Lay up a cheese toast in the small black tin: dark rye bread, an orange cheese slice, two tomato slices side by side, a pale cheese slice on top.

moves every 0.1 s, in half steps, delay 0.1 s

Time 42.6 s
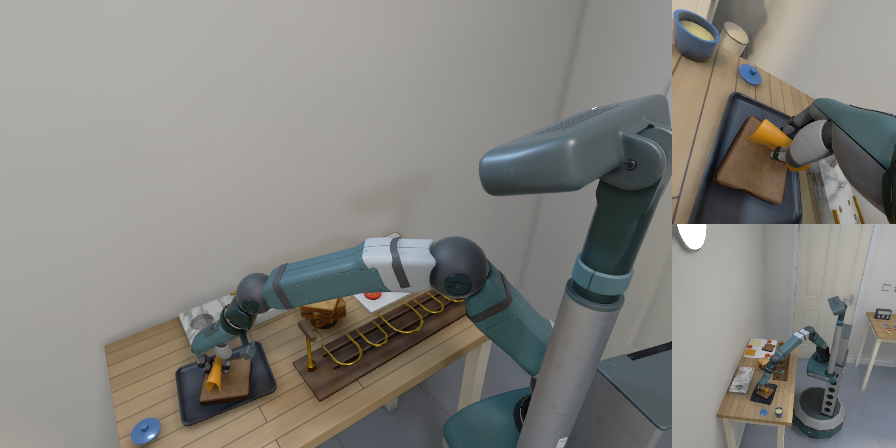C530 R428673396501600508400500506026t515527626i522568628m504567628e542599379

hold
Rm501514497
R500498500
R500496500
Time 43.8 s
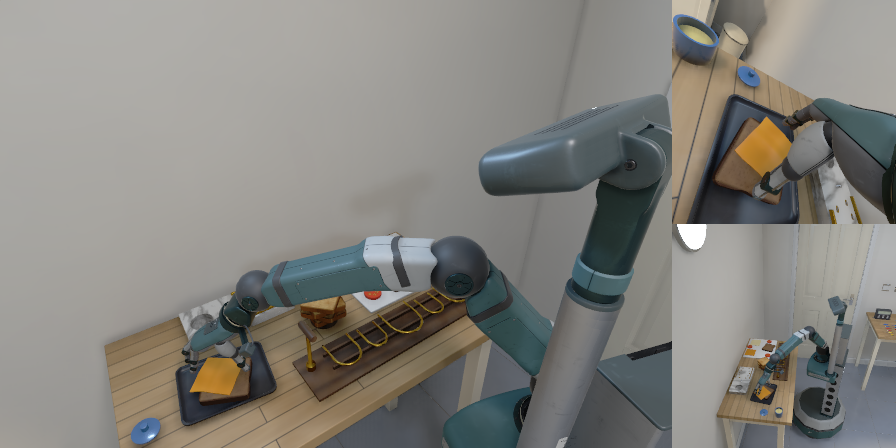C530 R428671395501600508400500506096t515488623i521601626m504606625e542599379

hold
R500498500
R500496500
R500494500
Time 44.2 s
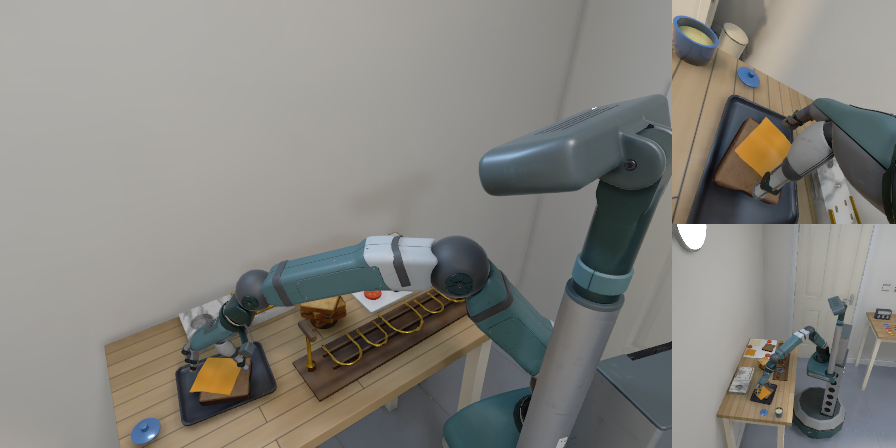C530 R428671395501600508400500506096t515488623i521601626m504606625e542599379

R500490500
R501484501
R501478501
R500472500
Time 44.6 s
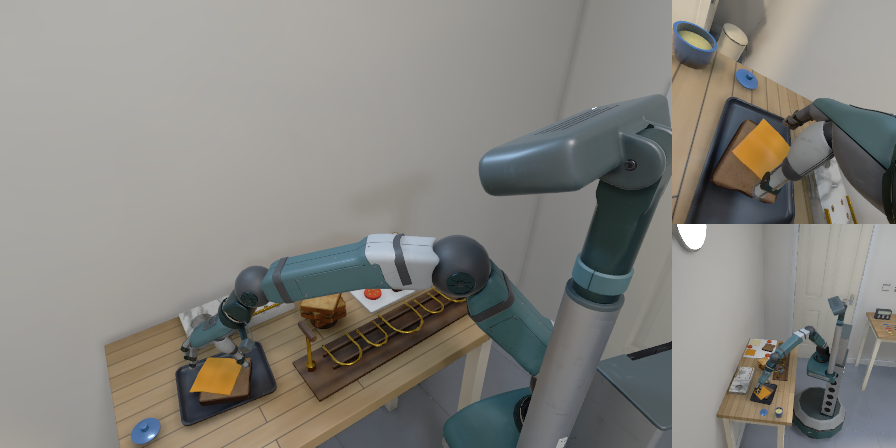C530 R428667396501600508400500506096t515488623i521601626m504606625e543599379

R500474500
R500480500
R500486500
hold
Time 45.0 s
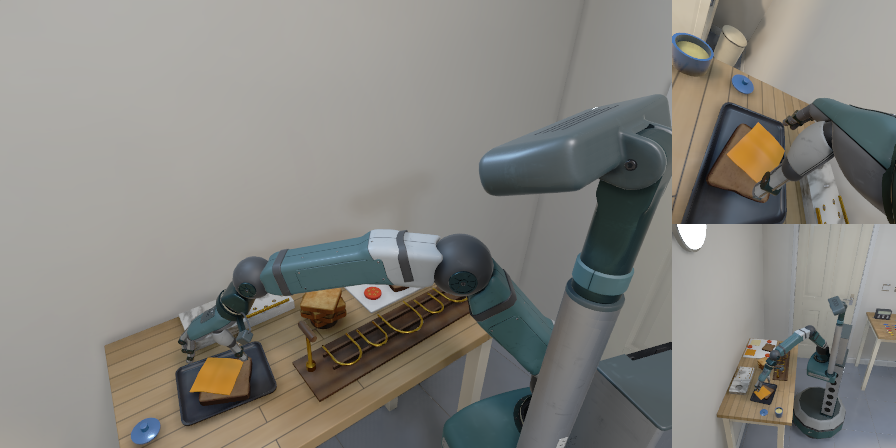C530 R428663396501600508400500506096t515488623i521601626m504606625e543598379

hold
hold
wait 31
R495522503498500496500
R489542506500500492500
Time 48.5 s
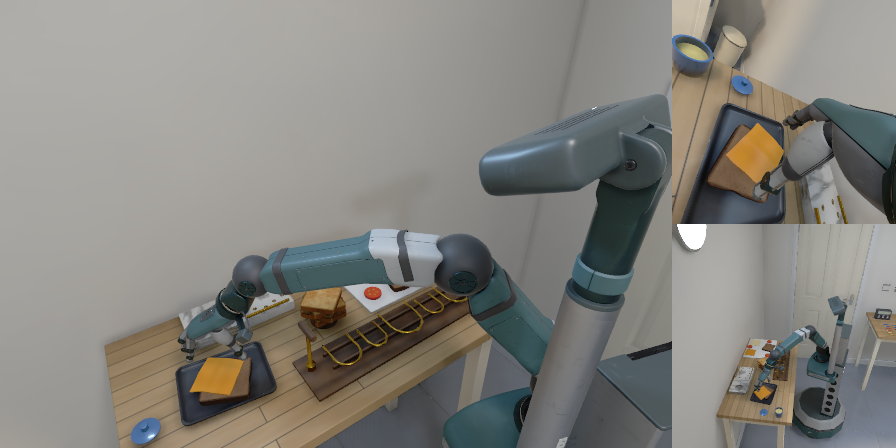C530 R428663395501600508400501506096t515488623i521601626m504606625e542599379

R488546508498500490500
R492538506498500490500
R495530503498500490500
R497526500498500490500
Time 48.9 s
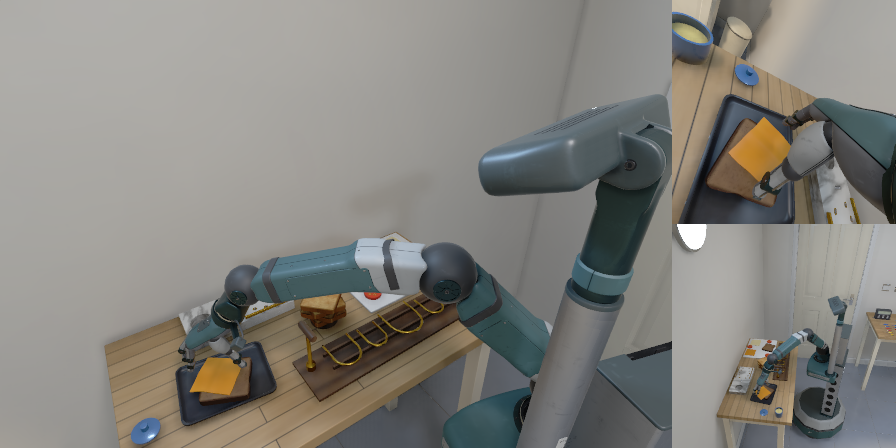C530 R426672397508599507400507506096t515488623i521601626m504606625e537603380

R500520500498500493500
R500512500
R503508500500500497500
R505504497
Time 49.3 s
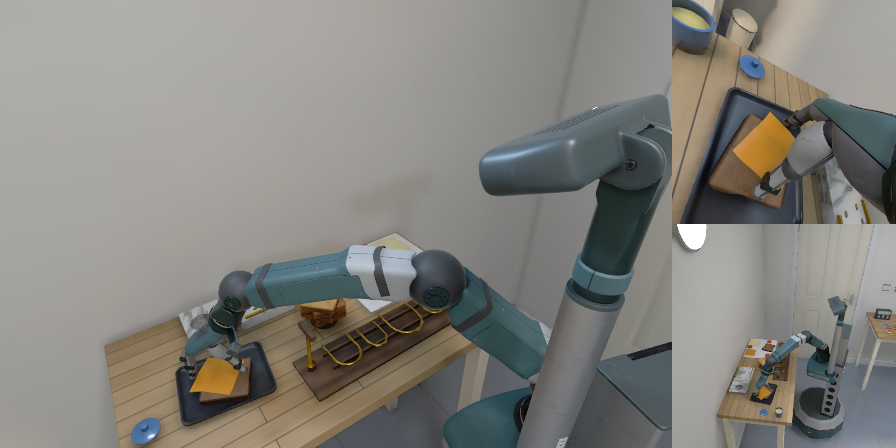C530 R426676397513599506401512506096t515488623i521601626m504606625e534607381

R507500495
R508498497
R508498497
R510498495
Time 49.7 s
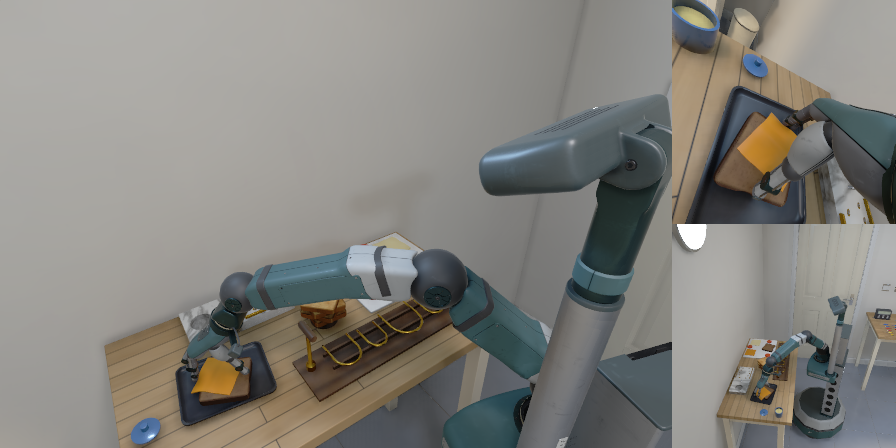C530 R427677396514599506401513506096t515488623i521601626m504606625e535606380

R510500495
R508500497
R504500498500500500500
hold
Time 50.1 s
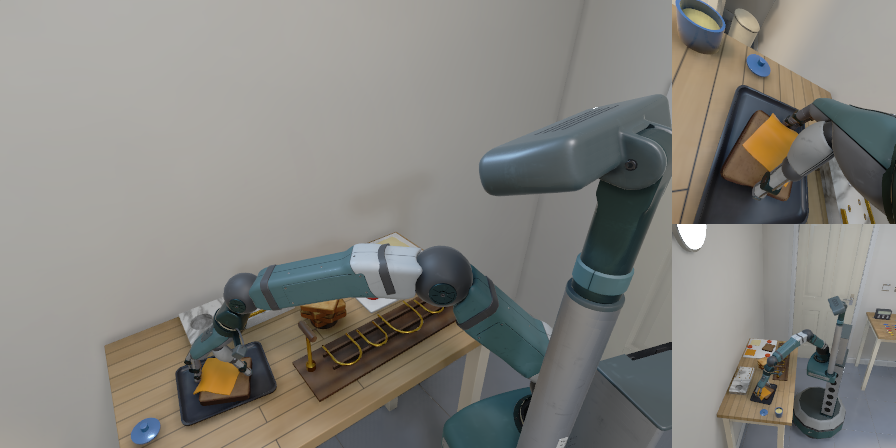C530 R429676395514599506401513506096t515488623i521602626m504606625e536604380

R497498500
R494496500
R494486500
R497474500
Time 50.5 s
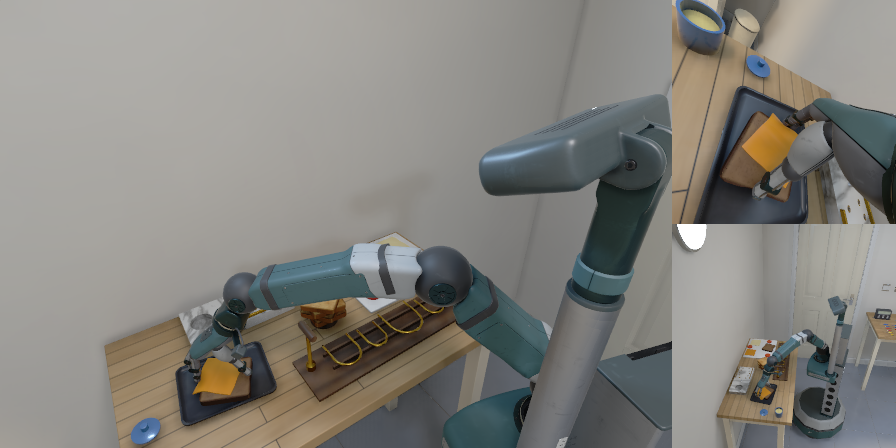C530 R428676395514599506401513506096t515488623i521602626m504606625e536605380

R500458500
R500448500
R500452500
R500466500
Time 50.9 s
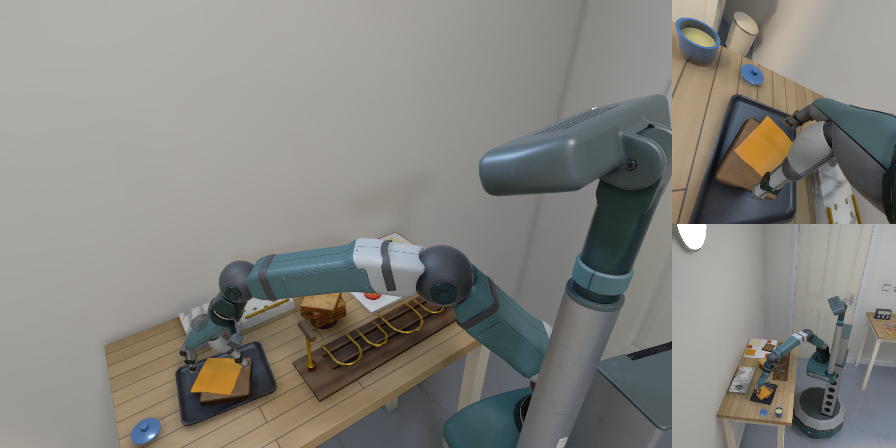C530 R428668395514599506401513506096t515488623i521602626m504606625e537604380

R500482500
R500492500
R500496500
hold
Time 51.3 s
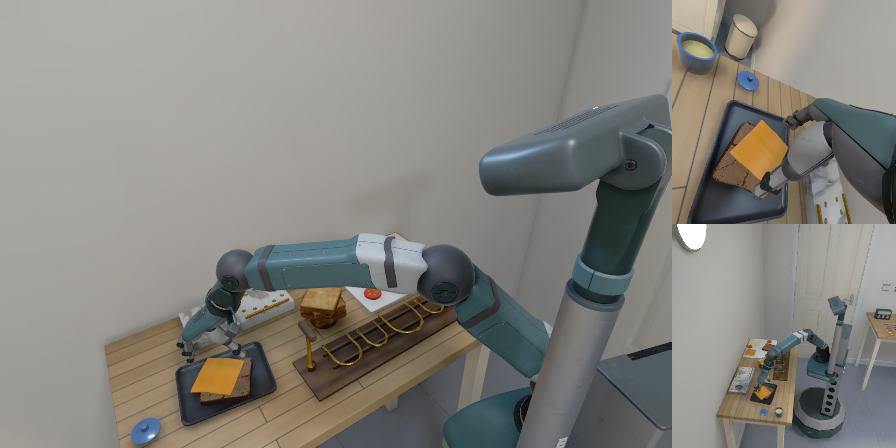C530 R428663395514599506401513506096t515488623i521602626m504606625e537604380

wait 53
Ri499504499m500498500
Ri498504499m500481499
Ri496503499m500456485
Ri495501499m501445462
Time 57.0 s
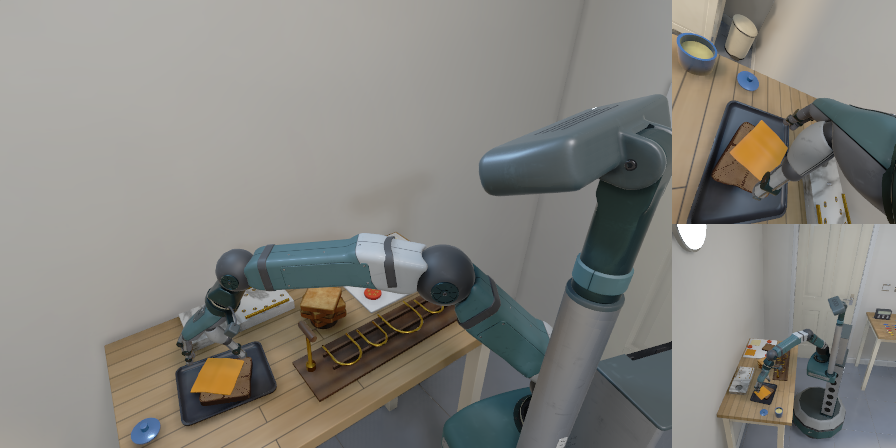C530 R428663395514599506401513506096t515488623i520605625m504594625e537604380

Rm502458456
Rm502481468
hold
Rm500499494
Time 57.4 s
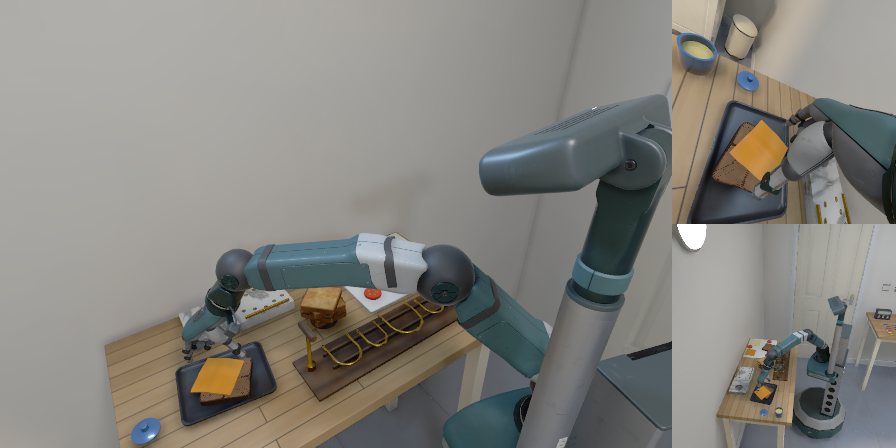C530 R428663395514599506401513506071t515488623i516605624m506544580e537604380

Rm500500495
hold
Rm500500498
hold
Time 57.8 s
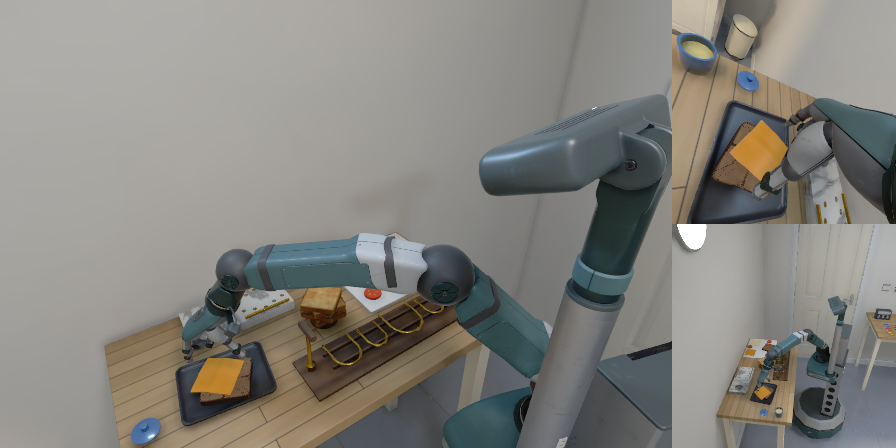C530 R428663395514599506401513506071t515488623i516605624m506543574e537604380

hold
R521496524503500503500t500511502i499488502
R543492551504502504500t500516502i499482502
R561486570507504504500t500515501i500484501
R567486578507504504500t500510500i500489500
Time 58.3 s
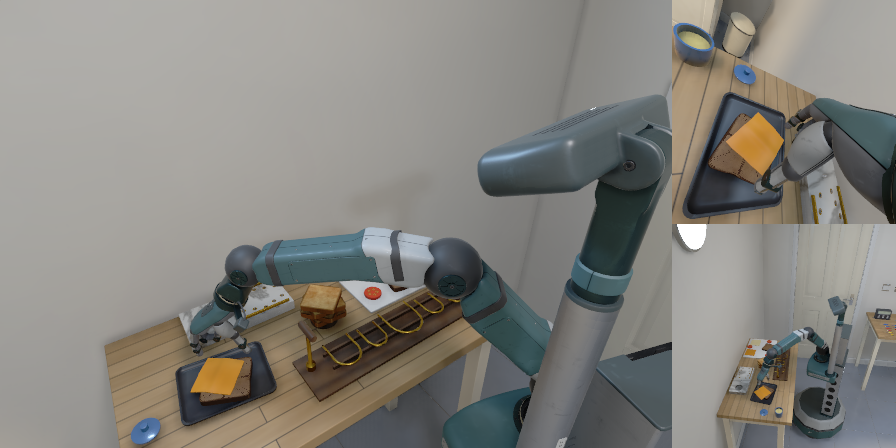C530 R434662402512599508401511507052t515500625i515591626m506543574e544597382

R568486583507506504500t500507499i500496500
R568484585509508502500i500497500
R570486584507508501500i500496500
R574488582507508501500t500511500i501486499m500500498
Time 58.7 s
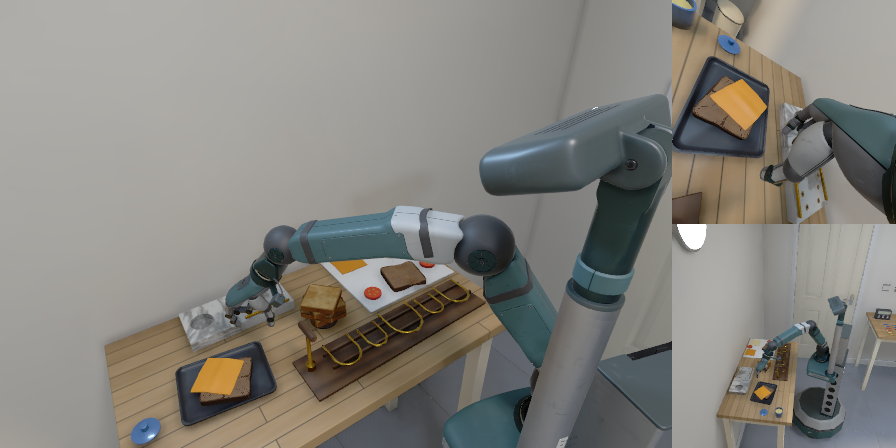C530 R447659418509599513401508512040t515508624i515585626m506543574e554592384

R579490579509508502500t500501500i500501500m500500501
R583492575509508502500t500499500i500504500m500500501
R587496567508508500500m500500501
R594498563508508500500
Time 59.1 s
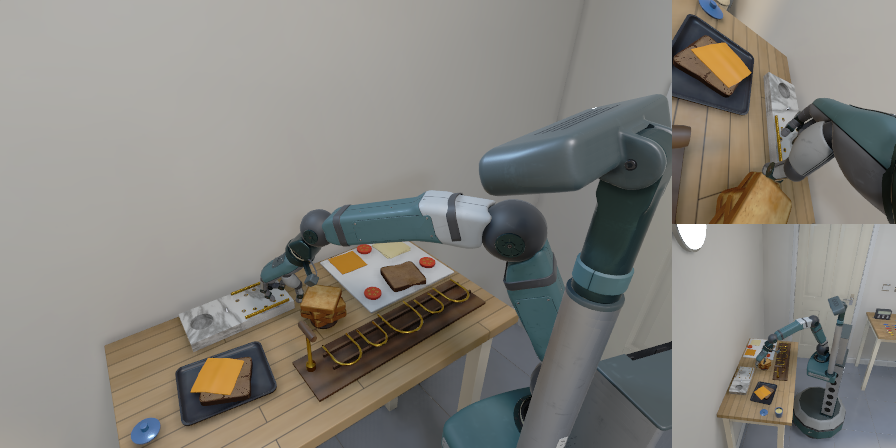C530 R463657434509598518402505519035t515512624i515582626m506543574e566586385

R597500560510510501500
R595500558510510501500
R595502558508510500500
R597506557508512500500
